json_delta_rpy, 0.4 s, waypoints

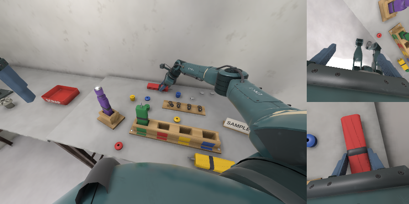R 673 -310 22, 36 36 -86, 81 -57 10, 51. L 358 212 349, 0 0 -100, 0 -100 0, 110. Base. Head -21 45. Camera 105 -29 502, 66 -25 -71, -36 -93 0

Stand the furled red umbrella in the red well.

{"right": {"position": {"x": 0.0, "y": -0.1, "z": 59.5}, "grip": 0.37}, "left": {"position": {"x": 0.0, "y": -0.1, "z": 0.0}}}
